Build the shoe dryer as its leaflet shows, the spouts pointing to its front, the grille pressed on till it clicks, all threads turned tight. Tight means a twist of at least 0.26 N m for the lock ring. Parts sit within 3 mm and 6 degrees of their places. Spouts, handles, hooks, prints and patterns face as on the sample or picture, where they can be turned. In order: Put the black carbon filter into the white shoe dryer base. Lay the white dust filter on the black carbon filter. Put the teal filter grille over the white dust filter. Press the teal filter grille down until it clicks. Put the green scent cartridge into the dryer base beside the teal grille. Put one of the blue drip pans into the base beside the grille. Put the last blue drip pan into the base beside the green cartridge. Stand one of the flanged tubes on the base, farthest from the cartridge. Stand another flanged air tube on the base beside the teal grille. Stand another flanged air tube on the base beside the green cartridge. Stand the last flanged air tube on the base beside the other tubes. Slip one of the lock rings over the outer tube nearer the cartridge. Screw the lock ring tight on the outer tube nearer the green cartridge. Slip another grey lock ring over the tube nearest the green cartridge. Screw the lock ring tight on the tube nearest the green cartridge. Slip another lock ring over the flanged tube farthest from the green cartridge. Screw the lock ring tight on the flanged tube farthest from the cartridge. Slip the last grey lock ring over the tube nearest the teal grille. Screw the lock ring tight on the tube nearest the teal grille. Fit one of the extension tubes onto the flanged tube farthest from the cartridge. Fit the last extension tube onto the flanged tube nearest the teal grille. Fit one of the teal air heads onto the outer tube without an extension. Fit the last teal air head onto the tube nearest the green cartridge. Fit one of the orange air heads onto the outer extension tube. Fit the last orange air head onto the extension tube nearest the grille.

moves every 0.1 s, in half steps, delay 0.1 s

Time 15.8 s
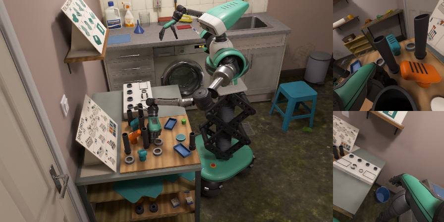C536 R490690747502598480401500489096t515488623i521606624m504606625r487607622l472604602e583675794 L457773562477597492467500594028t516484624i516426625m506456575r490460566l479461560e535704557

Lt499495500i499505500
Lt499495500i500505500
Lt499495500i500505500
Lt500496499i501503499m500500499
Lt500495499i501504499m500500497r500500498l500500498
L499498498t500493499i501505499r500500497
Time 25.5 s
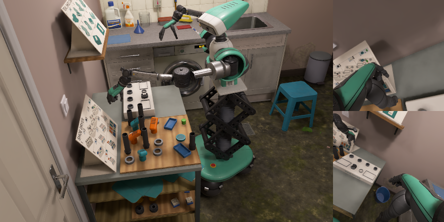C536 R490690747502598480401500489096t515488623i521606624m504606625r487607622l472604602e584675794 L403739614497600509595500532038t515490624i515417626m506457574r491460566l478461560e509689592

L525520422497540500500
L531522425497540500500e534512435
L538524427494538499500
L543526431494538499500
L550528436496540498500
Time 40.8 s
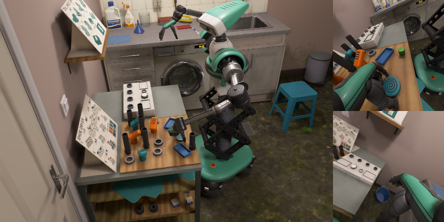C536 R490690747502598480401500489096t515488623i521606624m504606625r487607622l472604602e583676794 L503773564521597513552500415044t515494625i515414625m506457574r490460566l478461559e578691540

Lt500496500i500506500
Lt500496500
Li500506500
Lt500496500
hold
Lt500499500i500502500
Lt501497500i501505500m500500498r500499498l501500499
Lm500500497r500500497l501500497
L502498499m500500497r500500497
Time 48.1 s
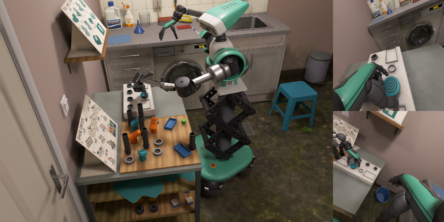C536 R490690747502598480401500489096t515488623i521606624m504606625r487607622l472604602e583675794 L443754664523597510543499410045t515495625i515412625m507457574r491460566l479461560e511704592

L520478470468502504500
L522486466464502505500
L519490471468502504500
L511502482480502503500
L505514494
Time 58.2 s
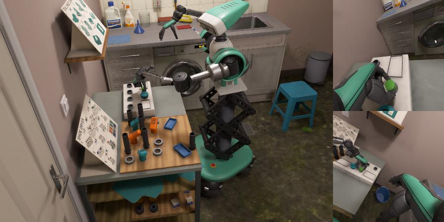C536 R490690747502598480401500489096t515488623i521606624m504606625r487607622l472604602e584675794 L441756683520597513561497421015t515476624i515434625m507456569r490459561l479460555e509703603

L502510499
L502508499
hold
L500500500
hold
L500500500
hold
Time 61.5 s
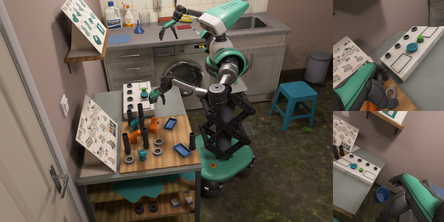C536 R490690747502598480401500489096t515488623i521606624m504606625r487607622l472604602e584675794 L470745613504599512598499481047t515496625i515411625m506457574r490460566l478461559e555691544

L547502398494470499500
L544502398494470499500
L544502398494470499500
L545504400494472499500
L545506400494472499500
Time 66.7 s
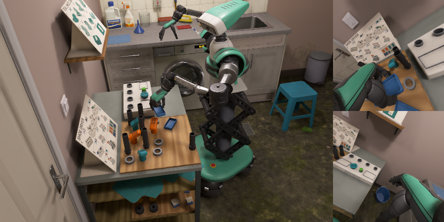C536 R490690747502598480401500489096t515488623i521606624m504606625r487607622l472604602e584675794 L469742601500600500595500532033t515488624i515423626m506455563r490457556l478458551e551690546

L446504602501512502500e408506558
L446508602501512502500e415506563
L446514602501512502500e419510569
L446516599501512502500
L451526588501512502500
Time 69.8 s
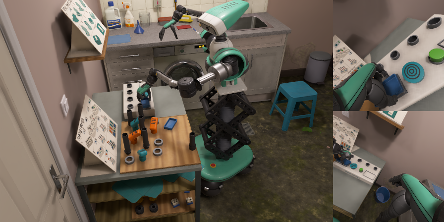C536 R490690747502598480401500489096t515488623i521606624m504606625r487607622l472604602e584675794 L445757645507600496599494513034t515488625i515424625m506455563r490457556l478458551e516698579

L502506499505500514500
L502508499504500509500
L502510499
L502508499
L500500500
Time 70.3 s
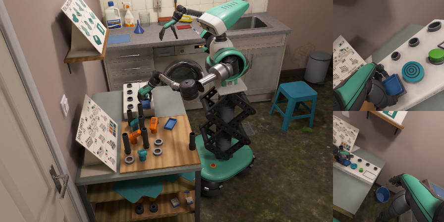C536 R490690747502598480401500489096t515488623i521606624m504606625r487607622l472604602e584675794 L445758645498600500599502513034t516488625i515424625m506455563r490457556l478458551e518700575

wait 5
L498500501t500486498i501512498
L498498501t500495500i500505500
Lt500501500i500499500
Li500499500
Lt500501500i500498500
L500496500t500501500i500498500
L503480498501502502500t500504500i500494500m500500501r500500501l500500501
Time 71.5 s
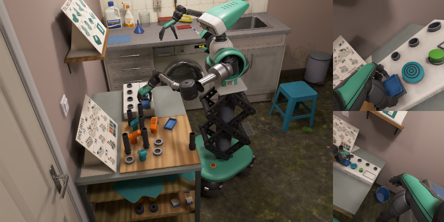C536 R490690747502598480401500489096t515488623i521606624m504606625r487607622l472604602e584675794 L445758645498600500599502513038t515491624i515421625m506455563r490457556l478458551e518700576

L507464490504504502500t500502500i500495500m500501504r500502502l501502502
L526462468510510500500t500506500i500491500m500502507r500501504l500501503
L548472444517516500500t500504500m500502507r500503504l501502505
L565486427520522500500t500502500m500500506r500501506
L572494419522524499500m500500504l500500502
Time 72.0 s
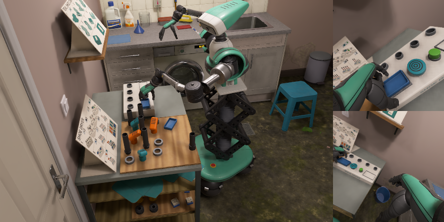C536 R490690747502598480401500489096t515488623i521606624m504606625r487607622l472604602e584675794 L452751637497600509600502505047t515497625i515411625m506457570r490460560l478460555e525698566

L574502418520524497500m500500503r500499503l500500502e616484415
L574508418522522496500r500500502e619480429
L572512419522522496500r500500502l501501503e619476442
L573514417521524495500l500500502
L570518416521524495500l500500501
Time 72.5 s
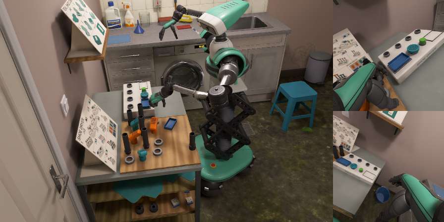C536 R490690747502598480401500489096t515488623i521606624m504606625r487607622l472604602e584675794 L470753617503596527599501484047t515496624i515411625m506457574r490460565l479461559e554694545

L568520417522522493500
L566528421520522493500
L558534430518520494500
L539544452514516495500
L520550473509510496500
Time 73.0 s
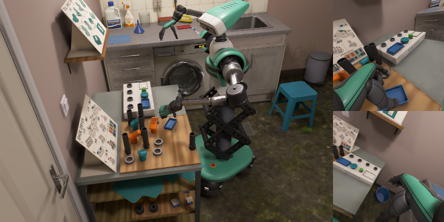C536 R490690747502598480401500489096t515488623i521606624m504606625r487607622l472604602e583675794 L487759598514590541594501466047t515496624i515411625m506457574r490460566l478461559e576690540

L507536490505506496500
hold
hold
hold
hold
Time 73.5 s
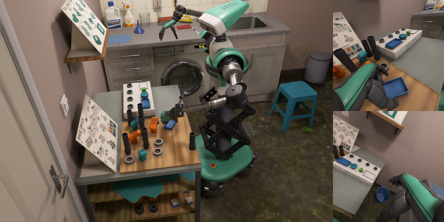C536 R490690747502598480401500489096t515488623i521606624m504606625r487607622l472604602e583675794 L488765596517588543593501463047t515496624i515411625m506457574r490460566l478461559e576691540

L500516500
L499534498500502500500t500498500i500503500
L499538498t500496500i500505500
L499530498t500496500i500505500
L500518500t500496500i500505500
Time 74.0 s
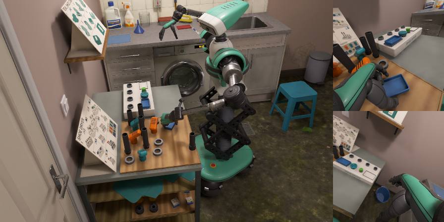C536 R490690747502598480401500489096t515488623i521606624m504606625r487607622l472604602e583675794 L488770596517588543592501462043t515494624i515414625m506457574r490460566l478461559e574692540

Lt500496500i500505500
Lt500496500i500505500
Lt500496500i500505500
Lt500496500i500505500
Lt500500499i500501500
Lt500496500i500505500m500500499r500500499l501500499
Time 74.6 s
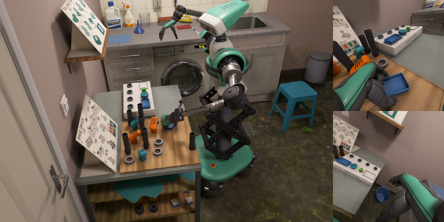C536 R490690747502598480401500489096t515488623i521606624m504606625r487607622l472604602e583675794 L488772596517588543592501462034t515489625i515421625m506457574r490460566l478461559e573693541

Lt501493500i501507499m500500497r500500497l501500497
Lt501491500i501508499
Lm500500497r500500497l501500497
L500496500m500500497r500500497
L500476503m500500497l500500498
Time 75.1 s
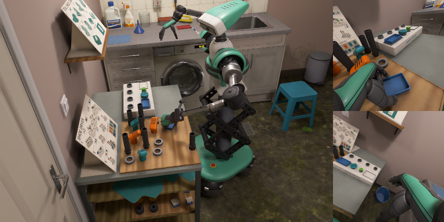C536 R490690747502598480401500489096t515488623i521606624m504606625r487607622l472604602e583675794 L488772596517588543592501462033t515488624i515422625m506457571r490460563l479461556e573693541

L502454509499498498500m500500497r500500497l500500498
L504440532499494498500
L505436564500490500500m500500497r500499498l500499498
L502444590503488500500
L497454604503488500500
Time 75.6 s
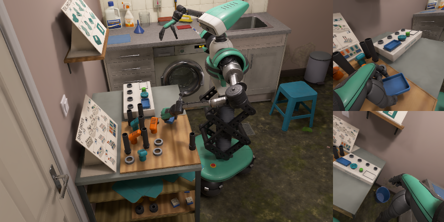C536 R490690746502598480401500489096t515488623i521606624m504606625r487607622l472604602e583675794 L489760605515589543594500467033t515488625i515423625m507457566r490459559l479460553e576690540

L490466612502488499500m500499499r499499499l500499499
L485470611500486500500e436514510
L479474613500486500500e419516515
L475478611501486502500e406520527
L469484610502486499500
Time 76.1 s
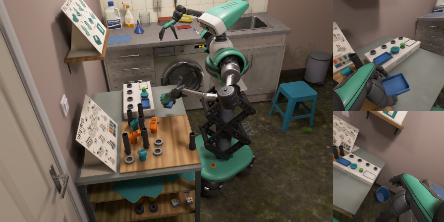C536 R490690746502598480401500489096t515488623i521606624m504606625r487607622l472604602e584675794 L486752633511589545597500477034t515488625i515423625m507456564r490458558l478459552e558695544

L462482607502486499500
L457486606500486500500
L453486604501486502500
L450488604501486502500e404524578
L446488599500486500500e410516586
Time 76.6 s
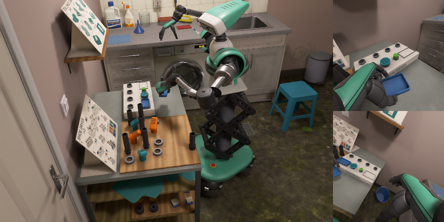C536 R490690747502598480401500489096t515488623i521606624m504606625r487607622l472604602e584675794 L477748658506588547599500488034t515488625i515423625m507456564r490458557l478459552e537701555

L442490597498486501500e417512593
L436492595498486501500e428512598
L430496591500486500500e438508601
L427498586501486502500e447504604
L422502583500486503500e457502604
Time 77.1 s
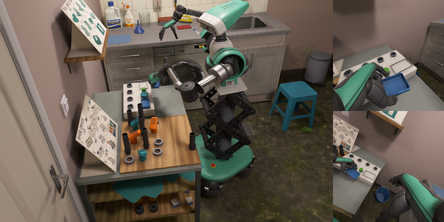C536 R490690747502598480401500489096t515488623i521606624m504606625r487607622l472604602e584675794 L459746686500588547600499501034t515488625i515423625m507456564r490458557l478459552e514705585

L420508577500488503500e466502605
L421518565500488500500e476504599
L428528551500488500500e486506589
L450540530500490503500
L472546513500494503500
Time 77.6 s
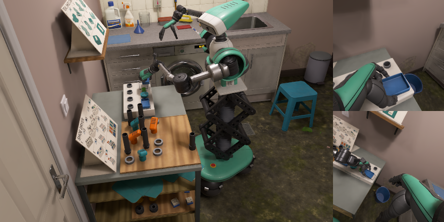C536 R490690747502598480401500489096t515488623i521606624m504606625r487607622l472604602e584675794 L442749703496588546599499510034t515488625i515423625m507456564r490458557l478459552e509705606

L490534500
hold
hold
hold
hold
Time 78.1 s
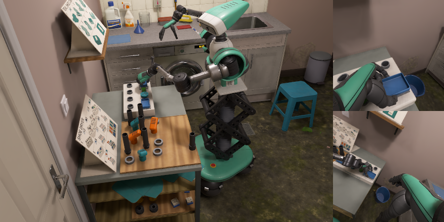C536 R490690747502598480401500489096t515488623i521606624m504606625r487607622l472604602e584675794 L438755705494588546599500513034t515488625i515423625m507456564r490458557l478459552e509708611

L498502497498498494500
L496504491495498486500
L496504491494498485500
L498506494496498491500
L499508498
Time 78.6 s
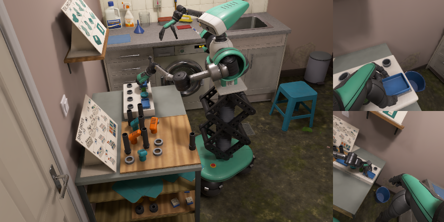C536 R490690747502598480401500489096t515488623i521606624m504606625r487607622l472604602e584675794 L438757703501590543599493514034t515488625i515423625m507456564r490458557l478459552e509707613

L496506501
L494502505
L492498506
L490498507
L490498507
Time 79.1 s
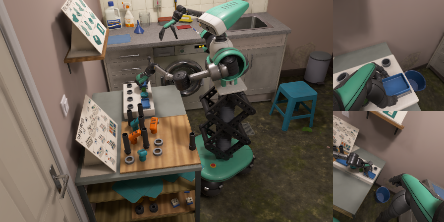C536 R490690747502598480401500489096t515488623i521606624m504606625r487607622l472604602e584675794 L437758704501590543599492515034t515489625i515423625m507456564r490458557l478459552e509707615

L502498499
hold
hold
hold
hold
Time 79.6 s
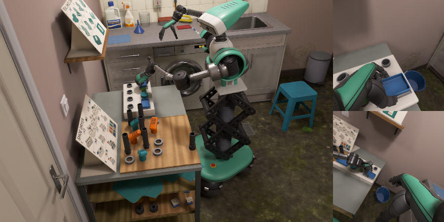C536 R490690747502598480401500489096t515488623i521606624m504606625r487607622l472604602e584675794 L437758704501590543599492515034t515489625i515423625m507456564r490458557l478459552e509707615

hold
L499500498
L499502498504500505500
L502506499506500511500
L503510498507500512500
L503512498506500511500
L502510499
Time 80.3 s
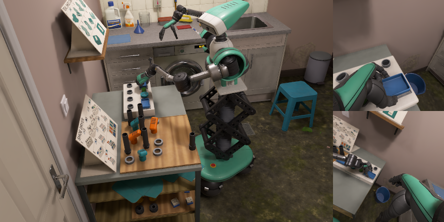C536 R490690747502598480401500489096t515488623i521606624m504606625r487607622l472604602e584675794 L437758704496589546599497515034t515489625i515423625m507456564r490458557l478459552e510709613

L502506499
hold
L502504499
L500500500
hold
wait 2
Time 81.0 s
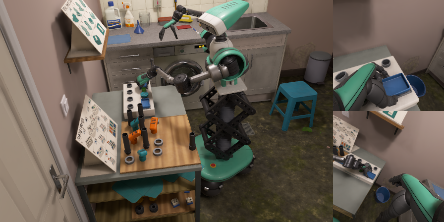C536 R490690747502598480401500489096t515488623i521606624m504606625r487607622l472604602e584675794 L437759704493588547599500514034t516489624i516423625m507456564r490458557l478459552e510710611

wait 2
L498500501t500496500i500503500
L498498501t500499500i500500501
Lt500501500i500499500
Lt500502500i500498500
Lt500502500i500498499
L500496500t500502500i500497500
L502478496t500507500i500491500m500501504r500500502l500501502
L501458487t500497500i500502500m500501510r500501509l501502508
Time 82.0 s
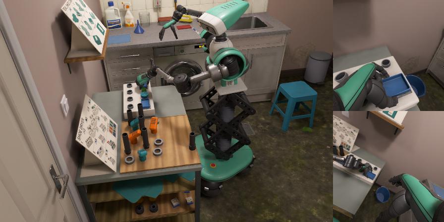C536 R490690747502598480401500489096t515488623i521606624m504606625r487607622l472604602e584675794 L437759704493588547599500515039t515492624i515420625m507456564r490458557l478459552e510710611

L498448457500496500500
L497450425500492500500t500491500i500505500
L496458401500490500500t500495500i500502500r500500501l500500501e508480417
L495464392500490500500t500496500e515480412
L493470386500490500500i500504500m500500499e522484412
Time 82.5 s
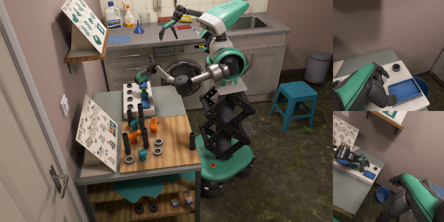C536 R490690747502598480401500489096t515488623i521606624m504606625r487607622l472604602e584675794 L436748691491588547598500519033t515487625i515421625m506457574r490459566l479461560e510706599

L496476386500490500500t500499500i499500500m499500500e527488415
L496478386500492500500e532484419
L496478386499492498500i500498500m500500501
L495478385499490498500
L495482385499490498500
